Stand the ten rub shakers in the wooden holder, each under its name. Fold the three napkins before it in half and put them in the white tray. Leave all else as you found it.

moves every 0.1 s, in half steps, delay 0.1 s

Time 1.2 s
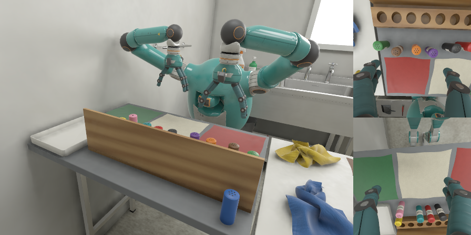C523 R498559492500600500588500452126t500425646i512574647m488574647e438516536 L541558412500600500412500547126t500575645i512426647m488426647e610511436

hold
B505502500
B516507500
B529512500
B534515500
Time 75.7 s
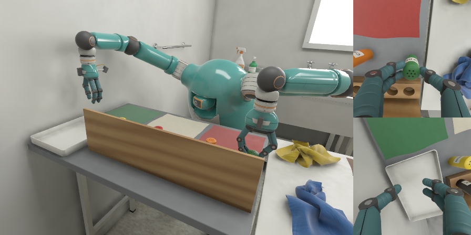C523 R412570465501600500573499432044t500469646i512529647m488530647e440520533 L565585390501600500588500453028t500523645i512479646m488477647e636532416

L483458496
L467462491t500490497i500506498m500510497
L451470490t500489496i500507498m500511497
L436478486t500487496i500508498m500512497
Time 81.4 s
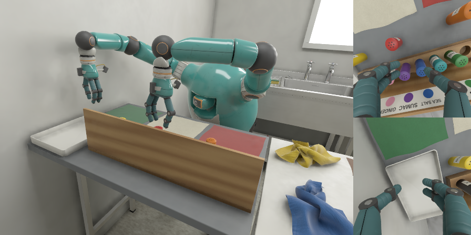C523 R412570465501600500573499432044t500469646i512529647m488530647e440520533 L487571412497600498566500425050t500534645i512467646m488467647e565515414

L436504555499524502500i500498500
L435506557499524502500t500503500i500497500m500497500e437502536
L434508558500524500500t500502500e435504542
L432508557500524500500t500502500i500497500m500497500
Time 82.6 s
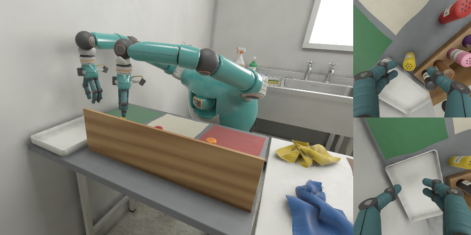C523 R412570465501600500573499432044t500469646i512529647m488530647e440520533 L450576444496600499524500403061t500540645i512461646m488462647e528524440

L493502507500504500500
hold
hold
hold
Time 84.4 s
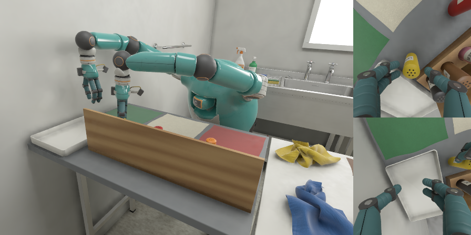C523 R412570465501600500573499432044t500469646i512529647m488530647e440520533 L448587445495600499523500403050t500534646i512467646m488467647e526529440

Lt500487500i500512500m500512500
Lt500494500i500510500m500505500
Lt500499500i500505500m500500499
Lt500495498i500501499m500503499
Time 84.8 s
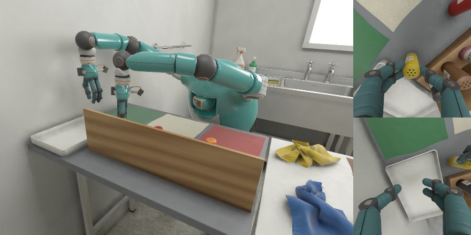C523 R412570465501600500573499432044t500469646i512529647m488530647e440520533 L448587445495600499523500403029t500524646i512478647m488477647e526529440

Lt500490496i500504498m500507498
Lt500488496i500505498m500509498
Li500507498
hold
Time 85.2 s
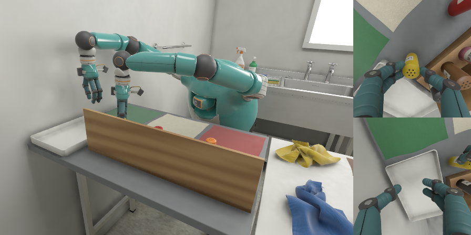C523 R412570465501600500573499432044t500469646i512529647m488530647e440520533 L448587445495600499523500403028t500522645i512478646m488477647e526529440

Lm500509498
hold
Li500508498m500510498
L503492500t500489497m500510497
L504480498
L507464497
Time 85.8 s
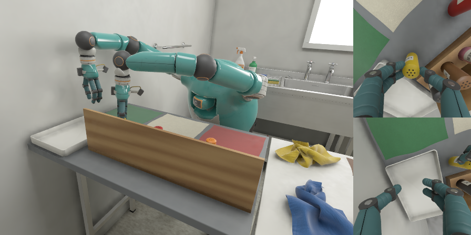C523 R412570465501600500573499432044t500469646i512529647m488530647e440520533 L448586445495600499523500403028t500522645i512478646m488477647e526528440

L511452498t500488496m500510497
L519446494500498500500i500509498m500511497
L529446486500494500500t500486495i500509497
L544448480501488498500
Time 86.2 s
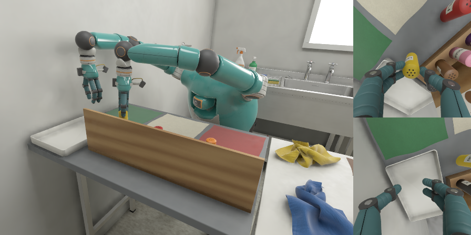C523 R412570465501600500573499432044t500469646i512529647m488530647e440520533 L451577444495600499523500403027t500522646i512478646m488477647e528524439

L560448471501484498500
L569452465500480500500
L573462463500478500500
L574474462501478498500
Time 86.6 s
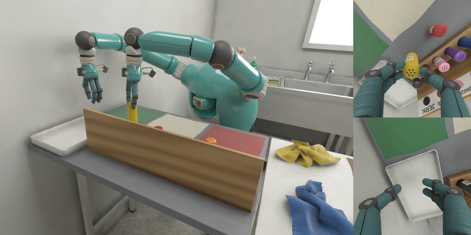C523 R412570465501600500573499432044t500469646i512529647m488530647e440520533 L463566438495600498535500406027t500522645i512478646m488477647e540515431

L573484459501478498500
L574490455501478498500e573480463
L578492450501476498500
L579492448500476500500
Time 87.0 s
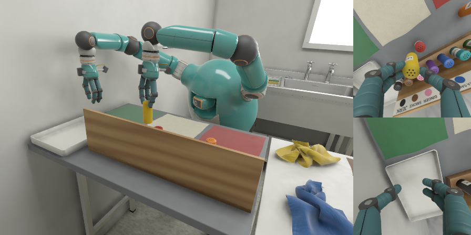C523 R412570465501600500573499432044t500469646i512529647m488530647e440520533 L479562429496600498550500413027t500522645i512478646m488477647e556510422

L578494445500476500500
L577496444501476498500
L575498446501478498500
L573500446498478499500
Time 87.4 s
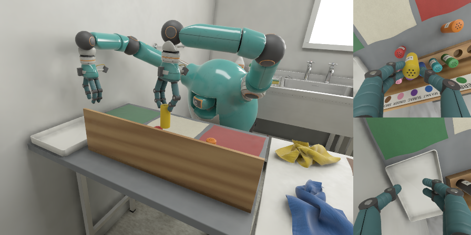C523 R412570465501600500573499432044t500469646i512529647m488530647e440520533 L496560417496600497565501424027t500522645i512478646m488477647e573510415

L574502445498478499500
L573506442500480500500
L574510437501480498500e569514490
L571512438501478498500e561512494
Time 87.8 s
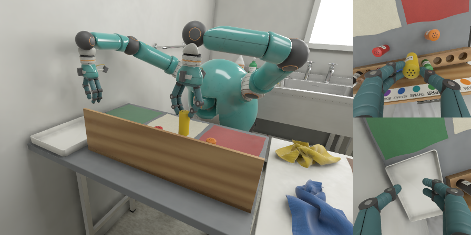C523 R412570465501600500573499432044t500469646i512529647m488530647e440520533 L512561405496600496576500435027t500522645i512478646m488477647e589512410

L565512440500480500500
L551514446500484500500
L535518454500488500500
L518522461498490499500
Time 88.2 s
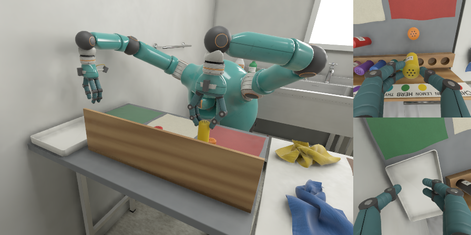C523 R412570465501600500573499432044t500469646i512529647m488530647e440520533 L526564392497600496585501447027t500522645i512478646m488477647e601516409

L504528466498494499500
L495536469500496500500
L490542469500496500500
L491538474
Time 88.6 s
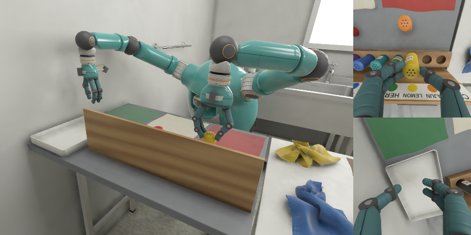C523 R412570465501600500573499432044t500469646i512529647m488530647e440520533 L528570384498600496588500452027t500522645i512478646m488477647e601519408

L494528481
L496518488
hold
hold
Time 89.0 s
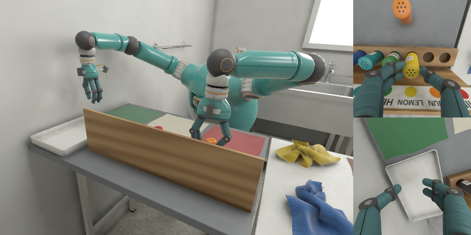C523 R412570465501600500573499432044t500469646i512529647m488530647e440520533 L527577380498600496588500453027t500522645i512478646m488477647e599521406

hold
L500502500499500502500
L500506500498498503500
L500510500
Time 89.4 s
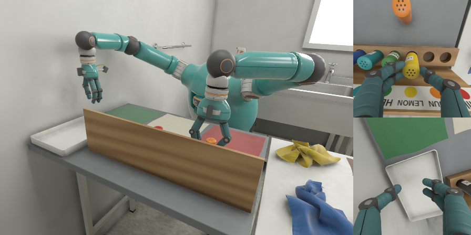C523 R412570465501600500573499432044t500469646i512529647m488530647e440520533 L527577379497600496588500453027t500522645i512478646m488477647e599521406

L500514500499500502500
L500518500
L500522500
L500522500
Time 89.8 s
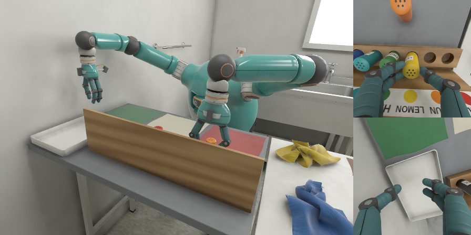C523 R412570465501600500573499432044t500469646i512529647m488530647e440520533 L527580379496600495588501453027t500522645i512478646m488477647e600522406

L500520500t500487496i500510497m500512496
hold
L500502500
hold
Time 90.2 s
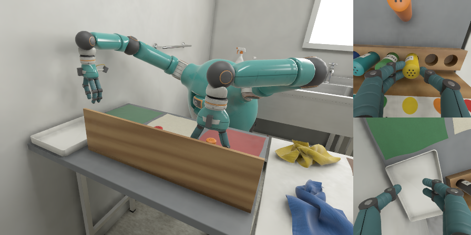C523 R412570465501600500573499432044t500469646i512529647m488530647e440520533 L527584379496600495588501453027t500522645i512479646m488477646e600523406

hold
Lt500493498i500505499m500506499
Lt500499500i500501500m500500501
Lt500502500i500498500m500498500
Lt500503500i500497500m500497500
Lt500504500i500496500m500496500
Lm500497500
hold
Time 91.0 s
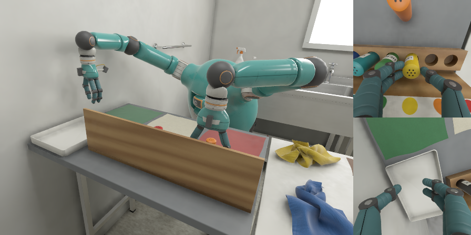C523 R412570465501600500573499432044t500469646i512529647m488530647e440520533 L527584379496600495588501453034t500526646i512475646m488474647e600523406

Lt500502500
Li500499500
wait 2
L500488500i500499500e498490503
L500476500t500501500i500498500m500499500
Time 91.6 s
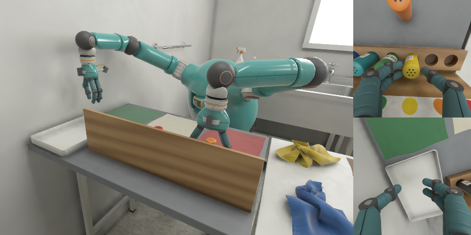C523 R412570465501600500573499432044t500469646i512529647m488530647e440520533 L527584379496600495588501453039t500529646i512473646m488472647e600523406

L500468503
L503466507t500503500i500497500m500497500
L505470521501500498500
L511478537505500496500t500503500i500497500m500497500
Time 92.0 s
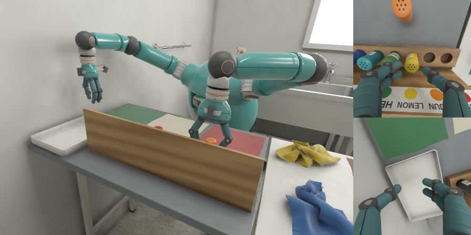C523 R412570465501600500573499432044t500469646i512529647m488530647e440520533 L527577380496600495588501453042t500530646i512471647m488471647e601521407

L515486555505500496500t500504500i500496500m500496500
L518492564505500496500
L518498567505500496500t500505500i500495500m500495500
L518504564t500503500
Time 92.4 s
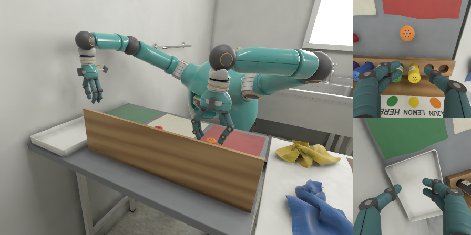C523 R412570465501600500573499432044t500469646i512529647m488530647e440520533 L530574393499600498588500453050t500534646i512467646m488467647e604520408

L519508563t500505500i500495500m500495500
L519510560503500500500e520496507
L515510545504500498500i500497500m500497500
L510508531
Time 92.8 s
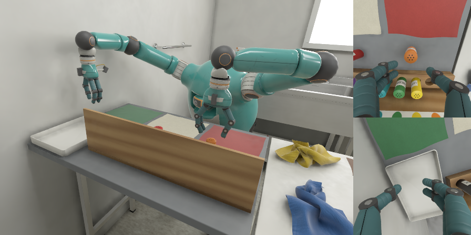C523 R412570465501600500573499432044t500469646i512529647m488530647e440520533 L534576406500600499588500453059t500539646i512462646m488462647e609519409

L504504515
hold
L500500500
hold
L500502500t500499500i500501500m500501500
L500508500
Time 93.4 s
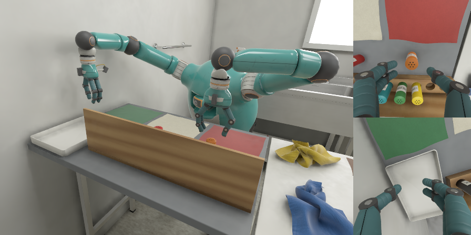C523 R412570465501600500573499432044t500469646i512529647m488530647e440520533 L535576409500600500588500453061t500539646i512461646m488461647e610519409

L500516500t500497500i500503500m500503500
L500524500500502500500t500496499i500503500m500503499
L500528500t500497500i500503500m500503500
L500530500t500496500i500503500m500503500
